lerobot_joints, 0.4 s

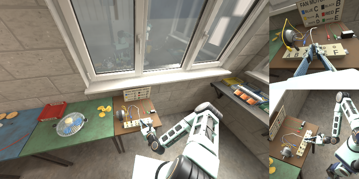R joints 33 94 23 136 -37 -79 -57, 403 175 808, 76 48 -43, 55 -84 2, 12. Torso joints 440. Base. Camera 2 151 1582, 72 14 -68, 19 -98 0
{"j1.pos": 32.7, "j2.pos": 93.8, "j3.pos": 23.4, "j4.pos": 136.0, "j5.pos": -37.0, "j6.pos": -79.0, "j7.pos": -56.7, "grip.pos": 8, "t1.pos": 440.1, "forward.pos": 0.0, "left.pos": 0.0, "turn_left.pos": 0.0}

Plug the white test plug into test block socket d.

{"j1.pos": 32.6, "j2.pos": 94.1, "j3.pos": 23.1, "j4.pos": 135.8, "j5.pos": -37.5, "j6.pos": -79.5, "j7.pos": -56.8, "grip.pos": 17, "t1.pos": 440.5, "forward.pos": -0.1, "left.pos": -0.1, "turn_left.pos": 0.0}
